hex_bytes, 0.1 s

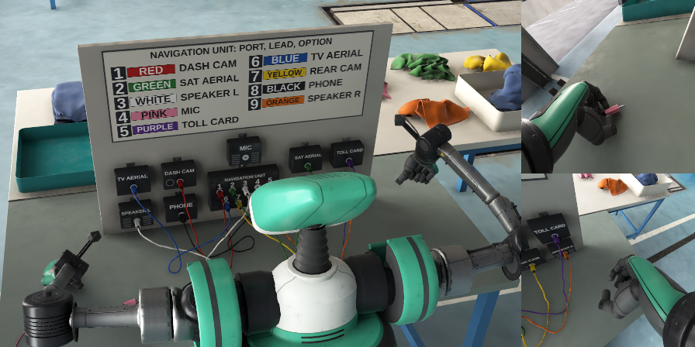R 412 1018 1441, -42 91 1, 56 25 79, 9, tips 18 30 107, 17 65 108, 6 43 74, -10 41 66, -21 39 60. L -476 1277 1291, 16 95 28, 87 0 -49, 4, tips 18 -32 106, 19 -59 108, 6 -43 74, -10 -40 66, -22 -40 59. Base. Camera 1272, 2 57 82, 100 -3 0

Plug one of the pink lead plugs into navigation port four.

800800800800800800E5E800800800800800800800800800800800800800800800800800800800800800FFF80079C7CB80D85F7CB8008007E68018027E08088027EA800800800
